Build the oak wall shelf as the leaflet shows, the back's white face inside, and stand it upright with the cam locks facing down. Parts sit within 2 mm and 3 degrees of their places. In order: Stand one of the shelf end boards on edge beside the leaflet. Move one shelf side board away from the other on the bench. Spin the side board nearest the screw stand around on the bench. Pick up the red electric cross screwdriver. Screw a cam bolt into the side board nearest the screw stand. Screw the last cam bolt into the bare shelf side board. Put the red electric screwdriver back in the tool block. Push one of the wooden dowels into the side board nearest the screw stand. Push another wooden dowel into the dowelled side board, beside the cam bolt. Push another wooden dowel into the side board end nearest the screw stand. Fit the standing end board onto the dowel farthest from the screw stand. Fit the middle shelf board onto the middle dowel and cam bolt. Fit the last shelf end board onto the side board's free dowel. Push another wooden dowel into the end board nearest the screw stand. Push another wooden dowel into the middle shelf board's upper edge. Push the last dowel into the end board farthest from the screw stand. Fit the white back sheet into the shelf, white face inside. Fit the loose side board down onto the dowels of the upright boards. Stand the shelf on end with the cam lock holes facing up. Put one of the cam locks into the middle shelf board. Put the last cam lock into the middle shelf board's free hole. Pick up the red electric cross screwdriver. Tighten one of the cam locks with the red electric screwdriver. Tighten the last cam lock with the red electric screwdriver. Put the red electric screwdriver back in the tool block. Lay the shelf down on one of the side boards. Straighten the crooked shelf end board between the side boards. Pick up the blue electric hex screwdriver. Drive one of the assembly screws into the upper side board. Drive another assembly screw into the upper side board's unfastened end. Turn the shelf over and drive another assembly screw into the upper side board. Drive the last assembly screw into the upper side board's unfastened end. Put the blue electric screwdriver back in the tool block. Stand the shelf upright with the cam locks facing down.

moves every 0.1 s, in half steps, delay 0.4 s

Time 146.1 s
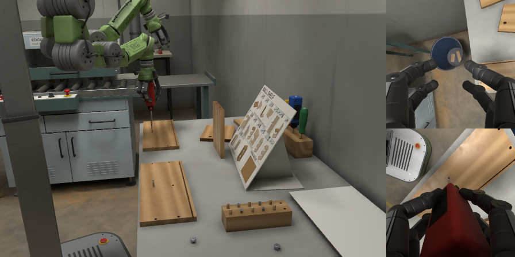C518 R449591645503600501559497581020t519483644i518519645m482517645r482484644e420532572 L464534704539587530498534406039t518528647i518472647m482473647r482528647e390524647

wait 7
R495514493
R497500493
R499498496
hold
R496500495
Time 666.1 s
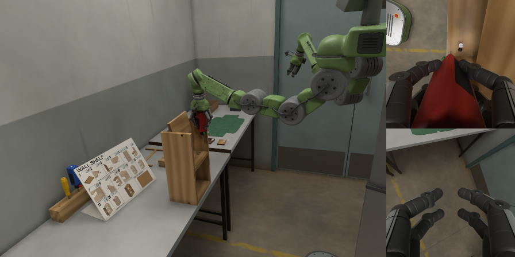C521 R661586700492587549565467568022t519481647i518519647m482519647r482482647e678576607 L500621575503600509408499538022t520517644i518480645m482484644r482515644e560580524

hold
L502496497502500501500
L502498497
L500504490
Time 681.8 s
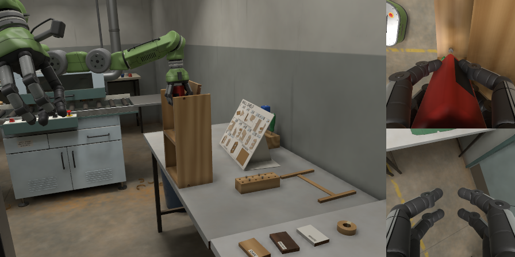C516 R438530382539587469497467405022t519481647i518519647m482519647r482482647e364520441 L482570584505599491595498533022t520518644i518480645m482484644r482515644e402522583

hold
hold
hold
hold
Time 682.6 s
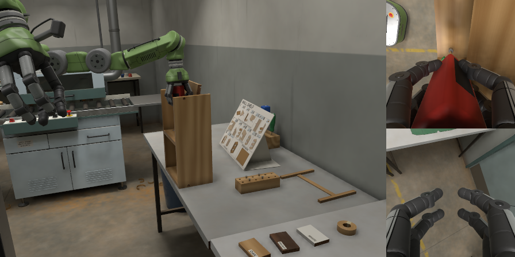C516 R438530382539587469497467405022t519481647i518519647m482519647r482482647e364520441 L482570584505599491595498533022t520518644i518480645m482484644r482516644e402522583

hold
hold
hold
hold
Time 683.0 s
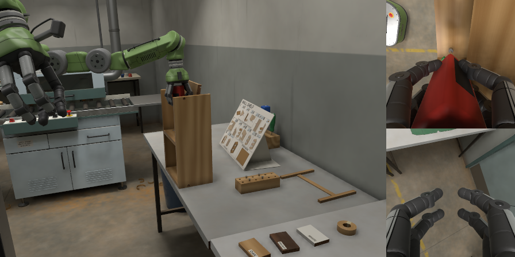C516 R438530382539587469497467405022t519481647i518519647m482519647r482482647e364520441 L482570584505599491594498533022t520518644i518480645m482484644r482516644e402522583

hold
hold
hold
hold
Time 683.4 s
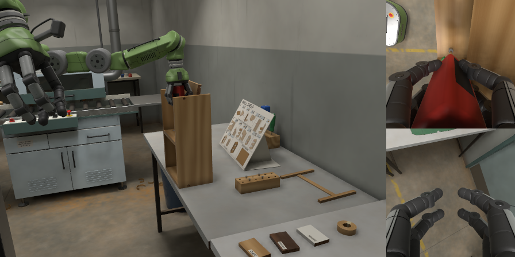C516 R438530382539587469497467405022t519481647i518519647m482519647r482482647e364520441 L482570584505599491594498533022t520518644i518480645m482484644r482516644e402522583

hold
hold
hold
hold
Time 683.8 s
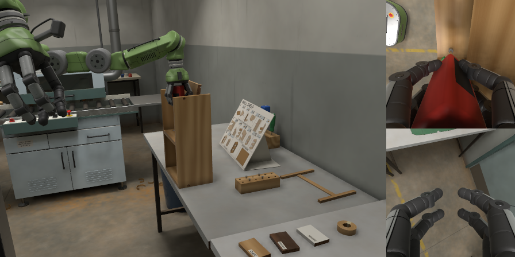C516 R438530382539587469497467405022t519481647i518519647m482519647r482482647e364520441 L482570584505599491594498533022t520518644i518480645m482484644r482516644e402522583

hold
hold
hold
L495502505
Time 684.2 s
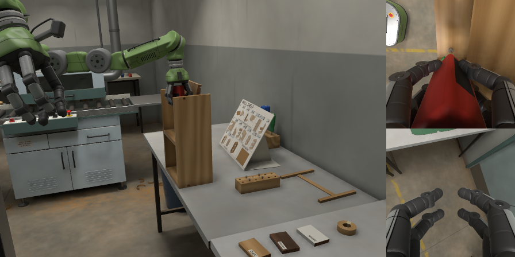C516 R438530382539587469497467405022t519481647i518519647m482519647r482482647e364520441 L482570584505599491594498533022t520518644i518480645m482484644r482516644e402522583

hold
L495502507
hold
L495502507
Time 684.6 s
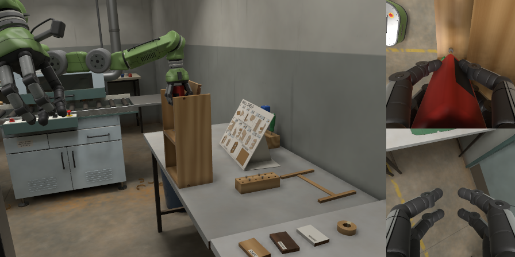C516 R438530382539587469497467405022t519481647i518519647m482519647r482482647e364520441 L482570584505599491594498533022t520518644i518480645m482484644r482515644e402522583

hold
L495502505
hold
hold
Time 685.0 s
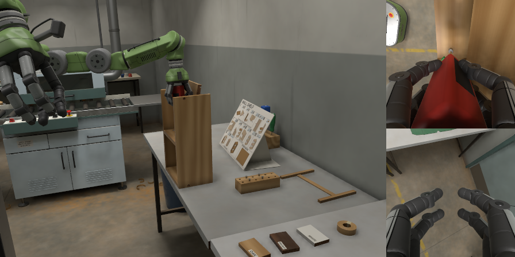C516 R438530382539587469497468405022t519481647i518519647m482519647r482482647e364520441 L482570585505599491595498533022t520518644i518480645m482484644r482515644e402522583

hold
hold
hold
hold
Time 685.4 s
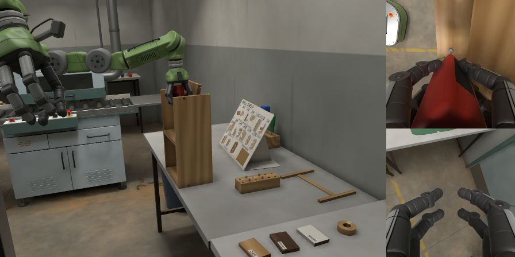C516 R438530382539587469497468405022t519481647i518519647m482519647r482482647e364520441 L481570585505599490595498533022t520518644i518480645m482484644r482516644e402522583

hold
hold
hold
hold
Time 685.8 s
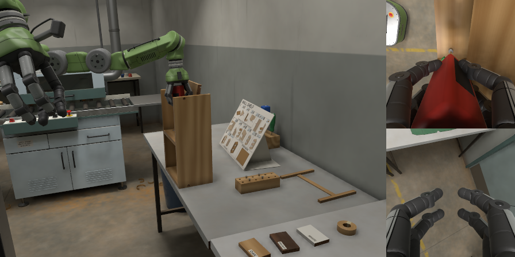C516 R438530382539587469497468405022t519481647i518519647m482519647r482482647e364520441 L481570585505599490595498533022t520518645i518480645m482484644r482516644e402522583

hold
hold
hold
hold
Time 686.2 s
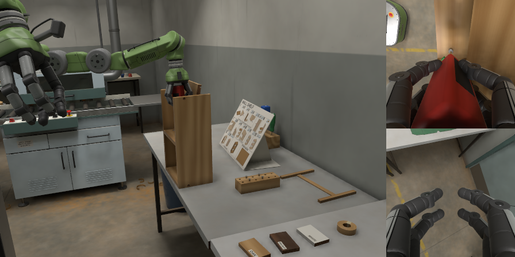C516 R438530382539587469497468405022t519481647i518519647m482519647r482482647e364520441 L481570585505599490595498533022t520518644i518480645m482484644r482516644e402522583

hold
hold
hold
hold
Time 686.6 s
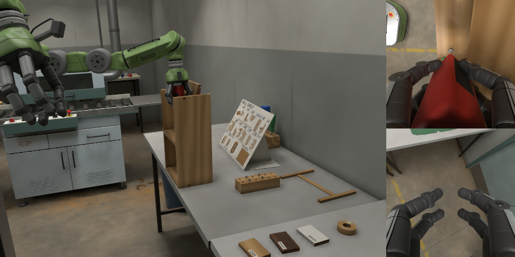C516 R438530382539587469497468405022t519481647i518519647m482519647r482482647e364520441 L481570585505599490595498533022t520518645i518480645m482484644r482516644e402522583

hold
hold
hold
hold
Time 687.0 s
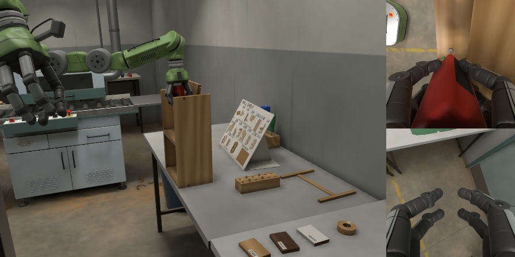C516 R438530382539587469497468405022t519481647i518519647m482519647r482482647e364520441 L481570585505599490595498533022t520518645i518480645m482484644r482516644e402522583

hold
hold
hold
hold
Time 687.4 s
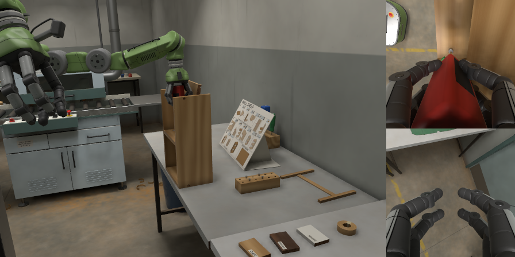C516 R438530382539587469497468405022t519481647i518519647m482519647r482482647e364520441 L481570585505599490595498533022t520518645i518480645m482484644r482516644e402522583

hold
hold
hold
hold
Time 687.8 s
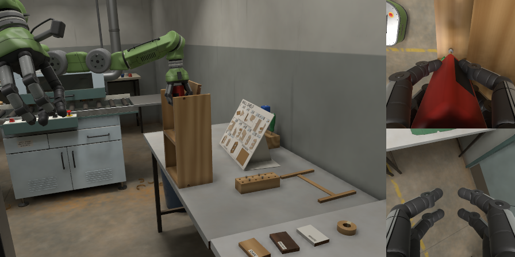C516 R438530382539587469497468405022t519481647i518519647m482519647r482482647e364520441 L481570585505599490595498533022t520518644i518480645m482484644r482516644e402522583

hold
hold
Li500549463m500544469
hold
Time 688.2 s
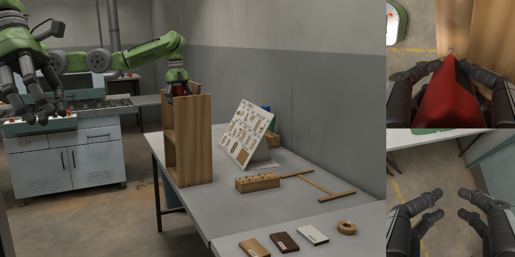C516 R438530382539587469497468405022t519481647i518519647m482519647r482482647e364520441 L481570585505599490595498533022t520518644i518480645m482484644r482516644e402522583

hold
hold
hold
hold
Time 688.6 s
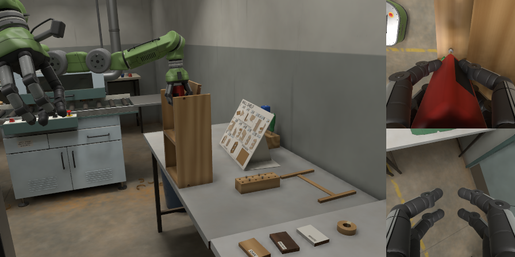C516 R438530382539587469497468405022t519481647i518519647m482519647r482482647e364520441 L481570585505599490595498533022t520518645i518480645m482484644r482516644e402522583

hold
hold
hold
hold
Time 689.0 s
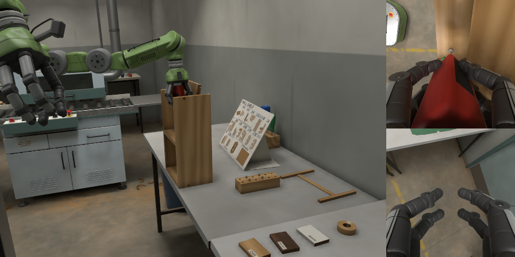C516 R438530382539587469497468405022t519481647i518519647m482519647r482482647e364520441 L481570585505599490595498533022t520518644i518480645m482484644r482516644e402522583

hold
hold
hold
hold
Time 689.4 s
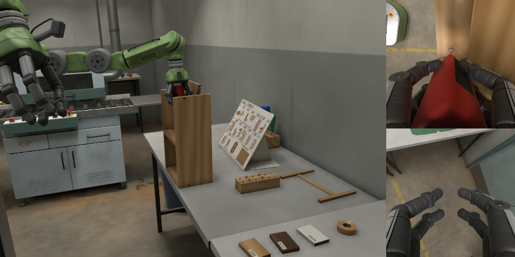C516 R438530382539587469497468405022t519481647i518519647m482519647r482482647e364520441 L481570585505599490595498533022t520518644i518480645m482484644r482516644e402522583

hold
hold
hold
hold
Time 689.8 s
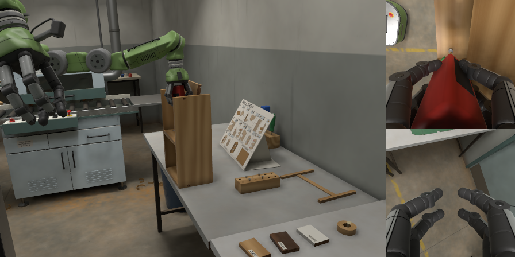C516 R438530382539587469497468405022t519481647i518519647m482519647r482482647e364520441 L481570585505599490595498533022t520518644i518480645m482484644r482516644e402522583

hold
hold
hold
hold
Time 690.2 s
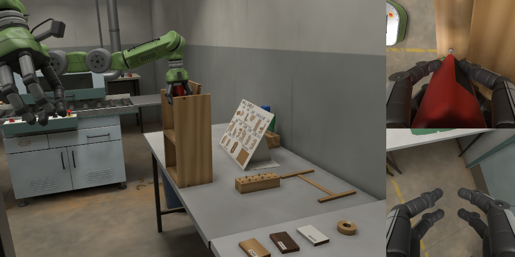C516 R438530382539587469497468405022t519481647i518519647m482519647r482482647e364520441 L481570585505599490595498533022t520518644i518480645m482484644r482516644e402522583

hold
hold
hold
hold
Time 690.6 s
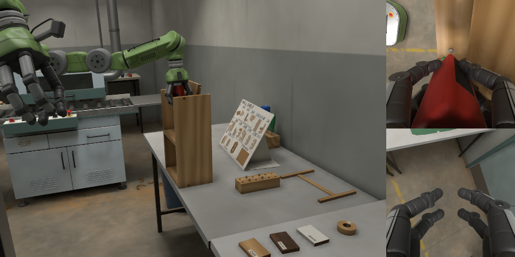C516 R438530382539587469497468405022t519481647i518519647m482519647r482482647e364520441 L481570585505599490595498533022t520518644i518480645m482484644r482516644e402522583

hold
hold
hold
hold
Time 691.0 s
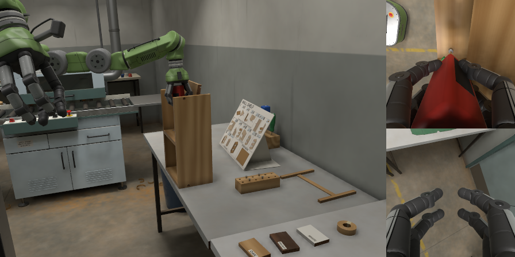C516 R438530382539587469497468405022t519481647i518519647m482519647r482482647e364520441 L481570585505599490595498533022t520518644i518480645m482484644r482516644e402522583

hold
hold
L495502505
L493502507
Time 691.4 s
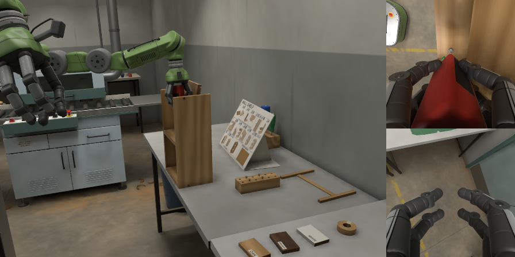C516 R438530382539587469497468405022t519481647i518519647m482519647r482482647e364520441 L481570585505599490595498533022t520518644i518480645m482484644r482516644e402522583

hold
L493502507
L493502509
hold
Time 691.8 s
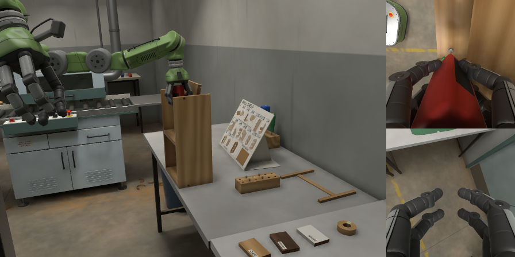C516 R438530382539587469497468405022t519481647i518519647m482519647r482482647e364520441 L481570585505599490595498533022t520518645i518480645m482484644r482516644e402522583

hold
hold
hold
hold
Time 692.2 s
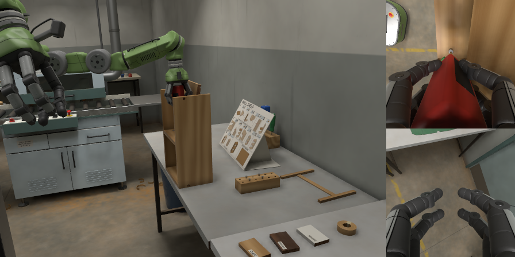C516 R438530382539587469497468405022t519481647i518519647m482519647r482482647e364520441 L481570586505599490595498533022t520518644i518480645m482484644r482515644e402522584

hold
hold
hold
hold
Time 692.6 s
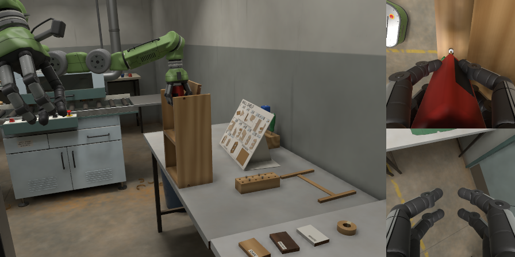C516 R438530382539587469497467406022t519481647i518519647m482519647r482482647e364520441 L481571586505599491594498533021t520517644i518480645m482484644r482515644e402522584

L498502500
L498502498
L497502496
L499502496
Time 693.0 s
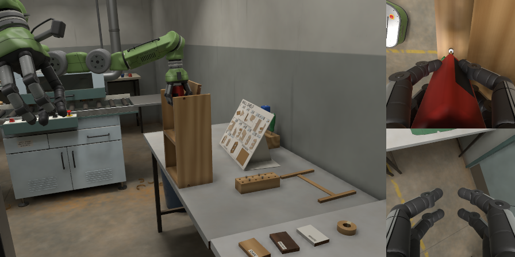C516 R438530382539587469497467405022t519481647i518519647m482519647r482482647e364520441 L481571586505600491594498533021t520517644i518480645m482484644r482515644e402522584

L499502496
hold
L497502496
hold
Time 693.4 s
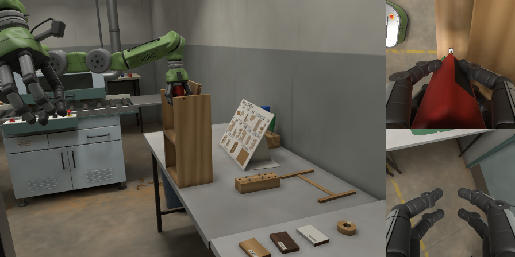C516 R438530382539587469497467405022t519481647i518519647m482519647r482482647e364520441 L481571586505600492594498533021t520517644i518480645m482484644r482515644e402522583

hold
hold
hold
hold
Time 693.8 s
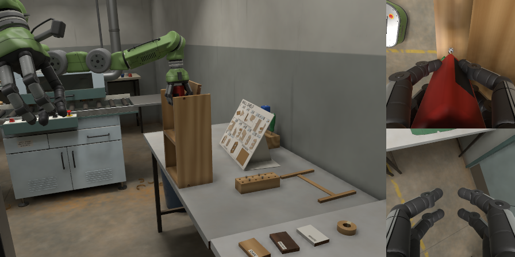C516 R438530382539587469497467405022t519481647i518519647m482519647r482482647e364520441 L482571585505600492594498533021t520517644i518480645m482484644r482515644e403522583

hold
hold
hold
hold
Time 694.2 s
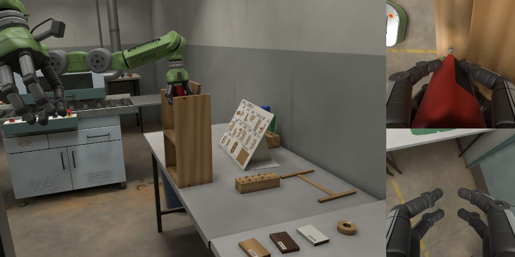C516 R438530382539587469497467405022t519481647i518519647m482519647r482482647e364520441 L482571585505600491594498533021t520517644i518480645m482484644r482515644e403522583

hold
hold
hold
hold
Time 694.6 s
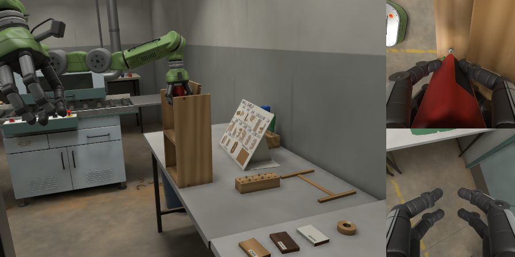C516 R438530382539587469497467405022t519481647i518519647m482519647r482482647e364520441 L482571585505600491594498533021t520517644i518480645m482484644r482515644e403522583

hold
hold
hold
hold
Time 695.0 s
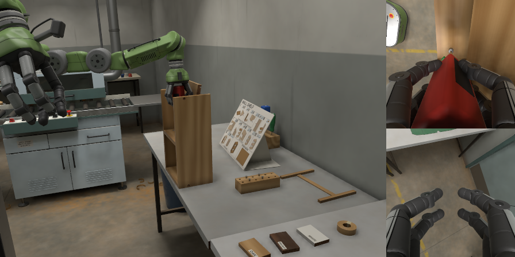C516 R438530382539587469497467405022t519481647i518519647m482519647r482482647e364520441 L482571585505600491594498533021t520518644i518480645m482484644r482515644e403522583

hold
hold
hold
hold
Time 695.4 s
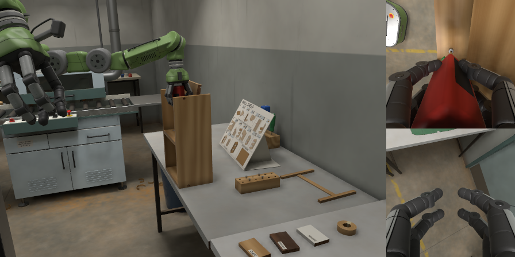C516 R438530382539587469497467405022t519481647i518519647m482519647r482482647e364520441 L482571585505600491594498533021t520517644i518480645m482484644r482515644e403522583

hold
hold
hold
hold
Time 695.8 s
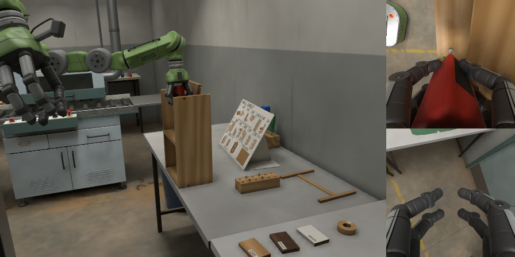C516 R438530382539587469497467405022t519481647i518519647m482519647r482482647e364520441 L482571585505600491594498533021t520517644i518480645m482484644r482515644e403522583

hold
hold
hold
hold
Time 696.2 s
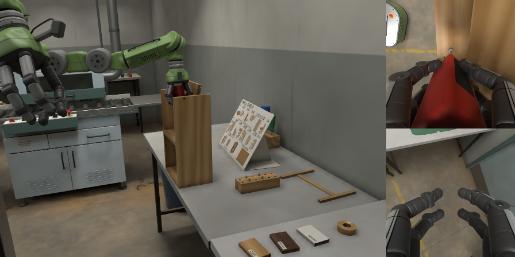C516 R438530382539587469497467405022t519481647i518519647m482519647r482482647e364520441 L482571585505600491594498533021t520517644i518480645m482484644r482515644e403522583

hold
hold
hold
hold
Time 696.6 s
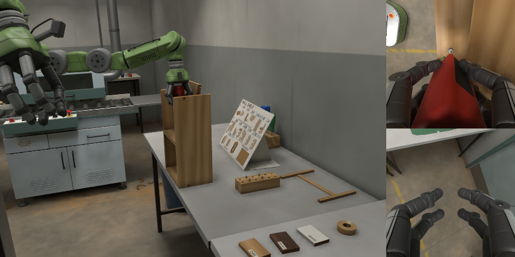C516 R438530382539587469497467405022t519481647i518519647m482519647r482482647e364520441 L482571585505600491594498533021t520517644i518480645m482484644r482515644e403522583

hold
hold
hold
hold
